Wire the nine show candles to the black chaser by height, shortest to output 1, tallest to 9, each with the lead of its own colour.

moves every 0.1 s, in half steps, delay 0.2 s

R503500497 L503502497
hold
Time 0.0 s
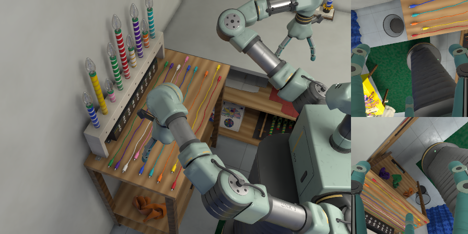C555 R610745500500600500495500400142t500418647i571541647m429541647e543699483 L489735387500600500505500600142t500582647i571459647m429459647e524688327

hold
hold
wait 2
R501502499
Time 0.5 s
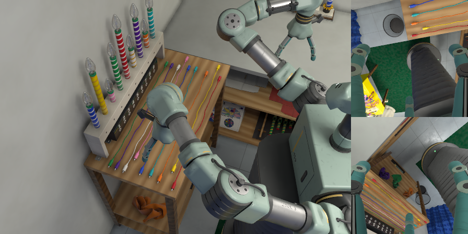C555 R610745500500600500495500400142t500418647i571541647m429541647e543699483 L489735387500600500505500600142t500582647i571459647m429459647e524688327

hold
hold
Rt500501500i499500500m501500500 L503500494
Rt500509500i492496500m508496500 L506500477
Rt500512500i490494500m510494500 L512500455
Rt500511500i491494500m509494500 L521500421
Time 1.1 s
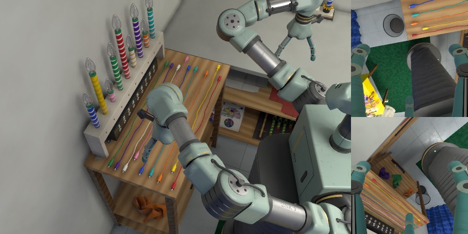C555 R610745500500600500495500400142t500419647i570541647m430541647e543699483 L489735387500600500505500600142t500582647i571459647m429459647e524688327

Rt500508499i491495499m509495499 L529500392
Rt500506500i491495500m509495500 L533500373
Rt500505500i491495500m509495500 L536500365
Rt500506500i490494500m510494500 L538502363
Rt500507500i490494500m510494500 L538502363
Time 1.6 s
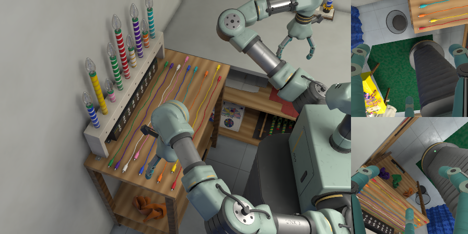C555 R610745500500600500495500400112t500434647i555532647m445532647e543699483 L493735370500600500505500600142t500582647i571459647m429459647e525687311

Rt500508500i490494500m510494500 L538502363
Rt500508500i490494499m510494499 L538502363
Rt500508500i490494495m510494495 L536502362
Rt500508500i490494491m510494491 L536502362
Rt500508500i488493487m512493487 L535502363
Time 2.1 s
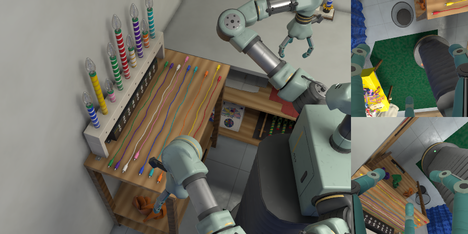C555 R610745500500600500495500400082t500445647i540523646m460523646e543699483 L500735344500600500505500600142t500582647i571459647m429459647e532687285

Rt500511495i490494490m510494490 L535502363
Rt500512492i491495494m509495494 L536502365
Rt500512489i491495498m509495498 L536502365
Rt500513490i490494500m510494500 L536502368
Rt500510493i496497500m504497500 L533504373
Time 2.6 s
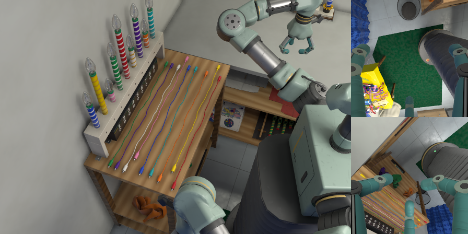C555 R610745500500600500495500400048t500461641i524514633m476514633e543700483 L506735318500600500505500600142t500582647i571459647m429459647e545690264

Rt500507497i495497500m505497500 L527504396
Rt500505499 L520504423
Rt500505500 L514502454
Rt500505500
Rt500507500
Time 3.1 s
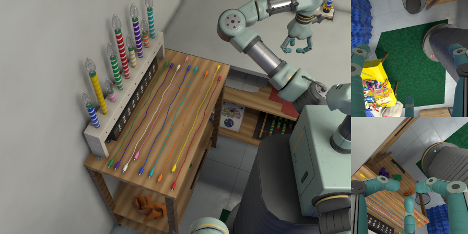C555 R610745500500600500495500400026t500474633i516509633m484509633e544700483 L512735298500600500505500600142t500582647i571459647m429459647e559694250

hold
Rt500502499i497498498m503498498
Rt500505496i491495494m509495494
Rt500501500i500501500m500501500
Ri502502502m498502502
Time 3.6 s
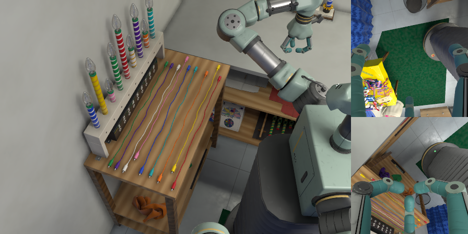C555 R610745500500600500495500400018t500481632i514508632m486508632e544700483 L512735296500600500505500600142t500582647i571459647m429459647e561694249

R501502496i505503503m495503503 L500504497
L501504496
hold
hold
hold
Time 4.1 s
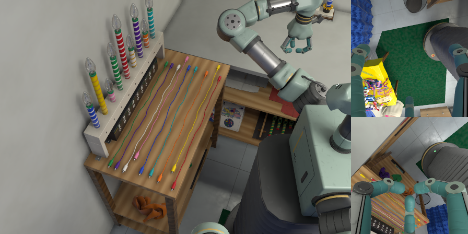C555 R610745500500600500495500400019t500483632i515509632m485509632e544700483 L512735296500600500505500600142t500582647i571459647m429459647e561694249

B501500499
B507498491
B519495476
B533492460
B542489449
B546487444
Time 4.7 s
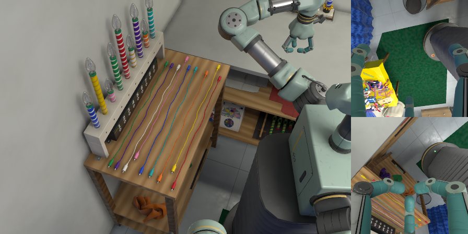C555 R612745500500600500493500400019t500483632i515509633m485509633e544700487 L508735299499600500507500600142t500582647i571459647m429459647e554695251

B544487446
B537489455
B526492469
B512496485
hold
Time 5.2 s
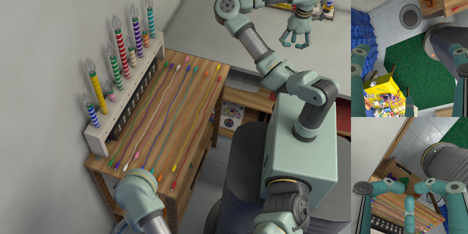C555 R612745508501600500474500403019t500483632i515509633m485509633e545699506 L473736329501600500526500597142t500582647i571459647m429459647e511695272

hold
hold
hold
hold
hold
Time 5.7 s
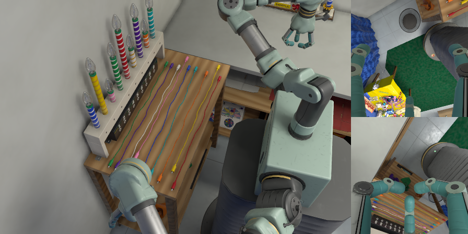C555 R615745508500600500472500404019t500483632i515509633m485509633e546699509 L471735333500600500528500596142t500582647i571459647m429459647e506695276

R504502498
hold
hold
hold
hold
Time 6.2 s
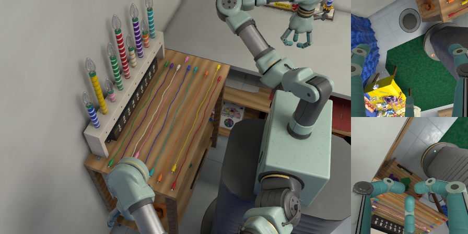C555 R613745508500600500472500404019t500483632i515509633m485509633e545699509 L470735333500600500528500596142t500582647i571459647m429459647e506695276

R503492499503502492500
R506476499506506483500
R506452499511512467500
R501430498516518451500
R490412496522520438500
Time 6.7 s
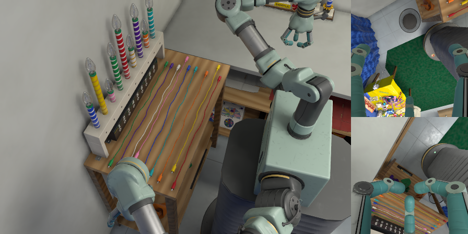C555 R614744508503600501471502404019t500483632i515509633m485509633e544700508 L470735333500600500528500596142t500582647i571459647m429459647e506695276

R481404493527522432500e425600469
R467404489531520428500e431612466
R456406487534518427500e441626470
R447414483536516428500
R437420479538512429500
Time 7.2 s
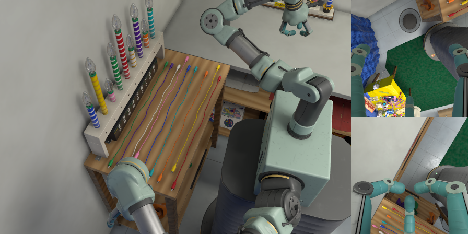C555 R613728508542590512465528411019t500483632i515509633m485509633e532715503 L470735333500600500528500596142t500582647i571459647m429459647e506694276

R431428475539510430500
R424434471541506431500
R419442468542504430500
R416450464544502431500e519634488
R414458460544500431500
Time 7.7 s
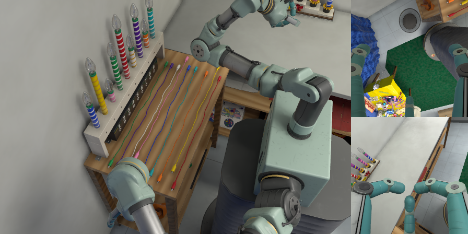C555 R602710504579555526480563425019t500483632i515509633m485509633e524740498 L470735333500600500528500596142t500582647i571459647m429459647e506695276

R414464456544498433500
R415470451544496433500
R414474448544496433500
R413478443545494432500
R414480441545494432500e573566527
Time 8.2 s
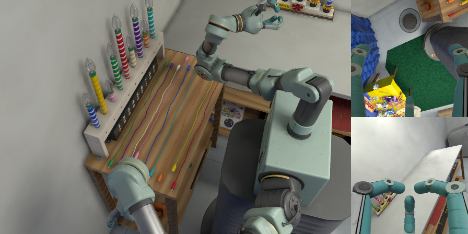C555 R585700497593505535515584448019t500483632i515509633m485509633e530764496 L470735333500600500528500596142t500582647i571459647m429459647e506695276

R415484437547492433500
R414486434546492434500
R412488430546492434500
R411490427548492435500
R409494424549492434500
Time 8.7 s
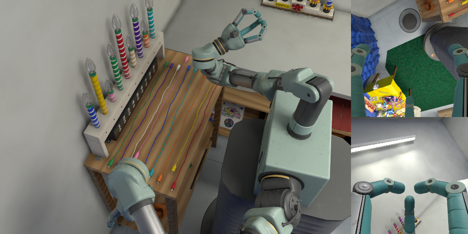C555 R568694485582453533555580476019t500483632i515509633m485509633e543778500 L470735333500600500528500596142t500582647i571459647m429459647e506695276

R405500421549492434500e557486545
R402506419549492434500e549476545
R399510417549492437500
R394518417549492437500
R390526416550492435500
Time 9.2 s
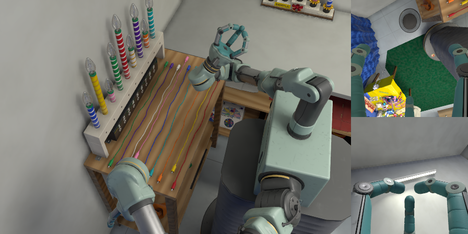C555 R548691470551415515585552502019t500483632i515509633m485509633e554779508 L470735333500600500528500596142t500582647i571459647m429459647e506695276

R386536419549490434500
R383546419547490433500
R381556423547490433500e515454528
R379566426545490432500e509452527
R377578432545488432500
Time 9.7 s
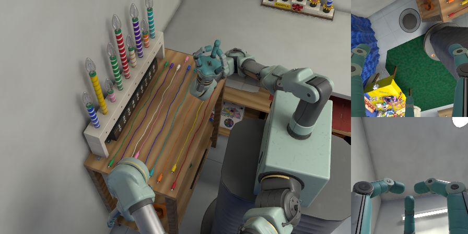C555 R525696453511401487598508518019t500483633i515509633m485509633e560773514 L470735333500600500528500596142t500582647i571459647m429459647e506695276

R378588435542488430500
R378598442540488428500
R380606446539488427500
R383614453536488428500
R387622457534488427500e477460502
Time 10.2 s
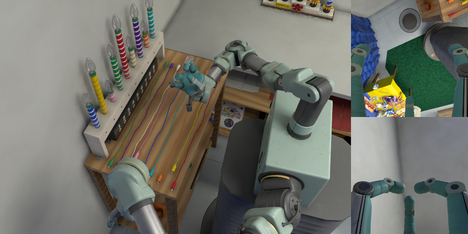C555 R500711439469414459589459520019t500483633i515509633m485509633e561765518 L470736333500600500528500596142t500582647i571459647m429459647e506695276

R391630462531488425500e474462500
R398634464528488425500e468460499
R404640468525490423500e462464493
R410644470523490422500
R419646468521488421500
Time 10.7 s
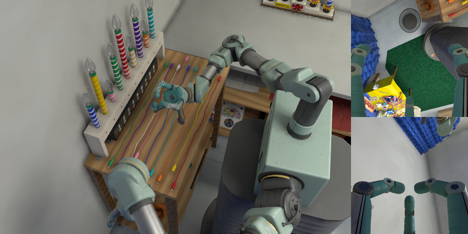C555 R477735430440448439557419513019t500483633i515509633m485509633e557759519 L470735333500600500528500596142t500582647i571459647m429459647e506694276

R427646466520488420500
R436644460515486420500
R445642456512486420500
R455632451510486424500
R466620448510488428500
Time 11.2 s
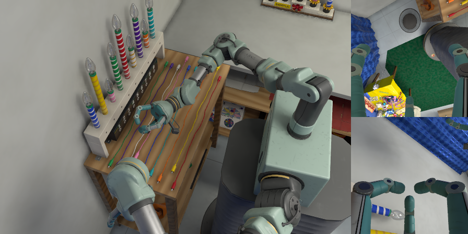C555 R460764423430492430508400504019t500483633i515509633m485509633e547753515 L470735333500600500528500596142t500582647i571459647m429459647e506695276

R477592455507490443500
R487564464507492459500
R495538478503494476500
hold
hold
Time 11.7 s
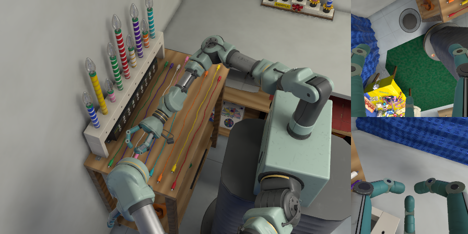C555 R453787413440525424464407497019t500483633i515509633m485509633e535749506 L470736333500600500528500596142t500582647i571459647m429459647e506695276

R503502499501500498500
hold
hold
hold
R504512500503502492500
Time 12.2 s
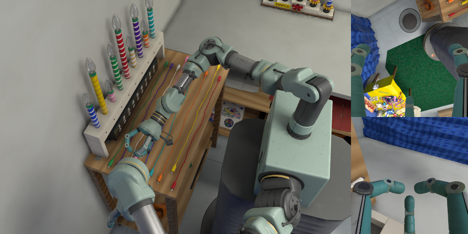C555 R453789412442529424459409496019t500483633i515509633m485509633e533749505 L470735333500600500528500596142t500582647i571459647m429459647e506695276

R505522503506506483500
R501534510511510464500
R490540520516514449500
R473546532521518437500
R458548540522520431500
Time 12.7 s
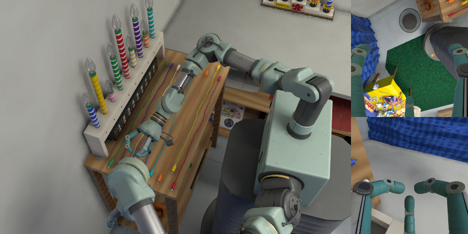C555 R454792412443535426452412495019t500483633i515509633m485509633e530742503 L470735333500600500528500596142t500582647i571459647m429459647e506695276

R442554544523522429500e446458428
R433560543522522431500e445506425
R429568538522520436500e443544414
R430576532519518439500e443576403
R443574523518514450500e451584401
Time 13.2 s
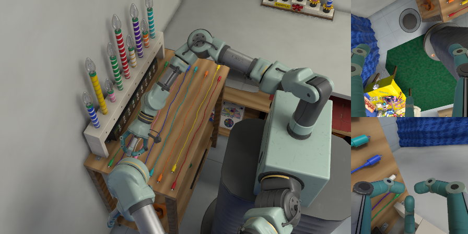C555 R445802419458567439419442493019t500483633i515509633m485509633e520729492 L470736333500600500528500596142t500582647i571459647m429459647e506695276

R457564516512512463500e463584413
R476544511
hold
R500512504502502497500
hold
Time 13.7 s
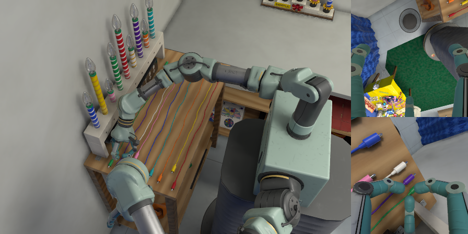C555 R435816424477583449404471497019t500483633i515509633m485509633e511743476 L469736333500600500528500596142t500582647i571459647m429459647e506695276

hold
hold
hold
hold
R503500502
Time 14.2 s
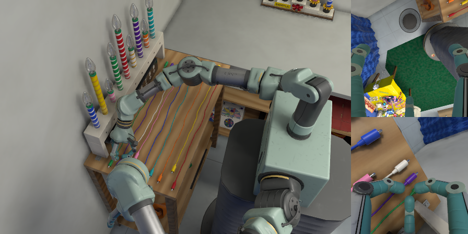C555 R434817424478584450404473497019t500483633i515509633m485509633e511744474 L470736333500600500528500596142t500582647i571459647m429459647e506695276

R505500503
R504500505
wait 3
R497518486500496500500
R490534475500494500500e490548451
R490550470
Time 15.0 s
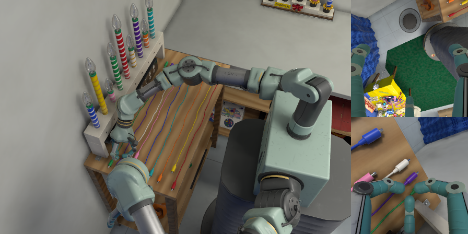C555 R434817425478584450404473497019t500483633i515509633m485509633e511744475 L470736333500600500528500596142t500582647i571459647m429459647e506695276

R492552479t500505500i497498500m503498500
R497540489i496497500m504497500
R500524496t500505500
Rt500504500i496498500m504498500
Rt500499500i500501500m504498500
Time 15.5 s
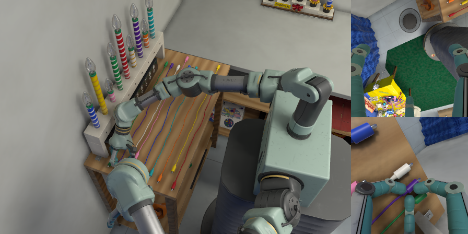C555 R432824421479584450404473495014t500486633i513508633m487508632e510753467 L470736333500600500528500596142t500582647i571459647m429459647e506694276

Rm504497500
Rt500499499i501500500m501498500
Rt500504498i496497498m502498498
R505512496500498500500t500505498i495497498m503498497
hold
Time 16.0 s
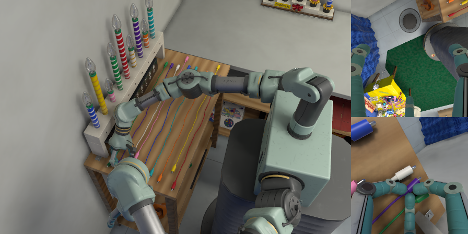C555 R432824421479584450404473495010t500486633i513508632m491506632e510753466 L470736333500600500528500596142t500582647i571459647m429459647e506694276

R505512496
hold
R506506494
R509494494500502500500
R515478495500508500500
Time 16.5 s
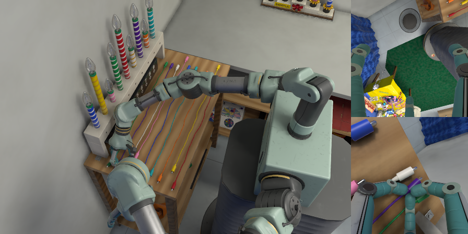C555 R432825421479584450404472494007t500488632i509506629m491506631e510753466 L470735333500600500528500596142t500582647i571459647m429459647e506694276

R528460496497522501500
R543446503496534502500t500504498i498499500m504496498
R562442518495544504500i497498499m504496497e531388597
R581444532492550505500i499499500m503497498e532356584 Le498500503
R590450545492550505500i499499500m504497497e530334554
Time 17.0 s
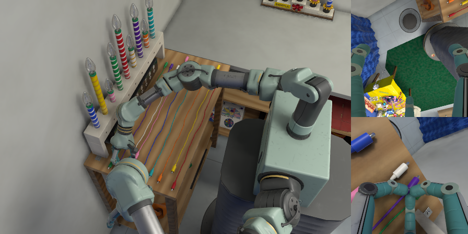C555 R435820420474584452404472503004t500489632i508505630m492506631e511747474 L469736333500600500528500596142t500582647i571459647m429459647e506694276

R583462545492542502500t500504498i498499500m505496497e527356531
R564476541493530500500t500505498i497498499m506495496e520392510
R550486536496522500500t500505497i497498498m507495495e515426502
R540492534496516500500t500506497i496498498m507494495e515452507
R537494531498514499500t500506496e520478524
